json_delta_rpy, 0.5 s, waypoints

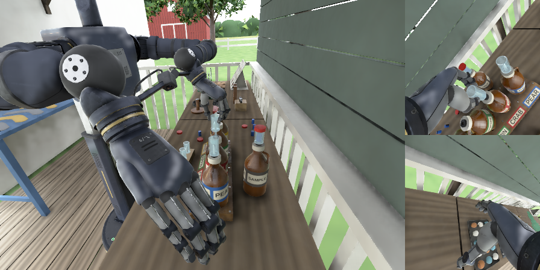R 631 -440 347, 0 0 -100, 95 -30 0, 96, tips 15 -26 115, 21 120 115, 4 120 116, -13 121 113, -28 116 93. L 538 -21 312, 2 2 -100, -100 6 -2, 23, tips 15 -28 124, 24 -66 125, 6 -67 125, -10 -43 56, -22 -41 51. Base. Camera 753 -597 583, -37 80 -48, 92 39 -6

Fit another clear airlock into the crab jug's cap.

{"right": {"position": {"x": -0.1, "y": 0.0, "z": 0.0}, "thumb": {"thumb_x": 0.0, "thumb_y": -0.2, "thumb_z": -0.1}, "middle": {"middle_x": 0.0, "middle_y": 0.0, "middle_z": -0.1}, "ring": {"ring_x": 0.0, "ring_y": 0.2, "ring_z": -0.1}, "little": {"little_x": -0.2, "little_y": 1.4, "little_z": -0.8}}, "left": {"position": {"x": -0.1, "y": -0.5, "z": -12.1}, "grip": 0.09, "thumb": {"thumb_x": 3.1, "thumb_y": -24.3, "thumb_z": -8.2}, "index": {"index_x": -3.1, "index_y": 14.0, "index_z": -4.8}, "middle": {"middle_x": -0.3, "middle_y": 12.2, "middle_z": -4.5}, "ring": {"ring_x": -0.1, "ring_y": -0.3, "ring_z": -0.2}, "little": {"little_x": 0.7, "little_y": 0.8, "little_z": 0.6}}}
